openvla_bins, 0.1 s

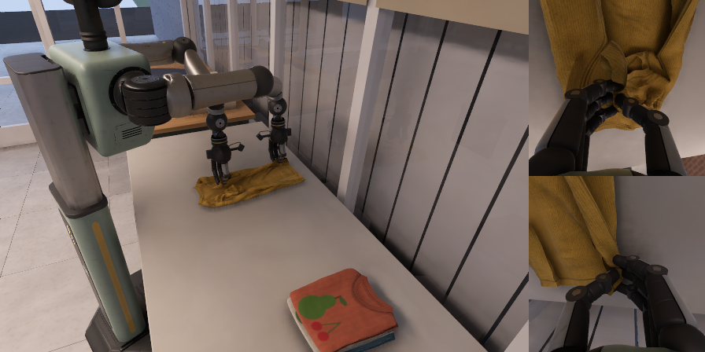R 65 -72 1426, 5 90 44, -39 -38 84, 0, tips 0 -5 143, 23 4 144, 0 13 148, -23 3 144. L -155 16 1266, 6 91 41, 41 35 -84, 0, tips 0 5 142, 23 -5 145, 0 -13 147, -23 -5 144. Base. Camera 754, 1 -83 -55

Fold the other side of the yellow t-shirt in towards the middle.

128 128 127 128 128 128 56 128 121 129 128 133 128 128 134 128 128 133 128 128 128 127 128 128 128 58 128 134 129 128 123 128 128 123 128 128 123 128 128 128 128
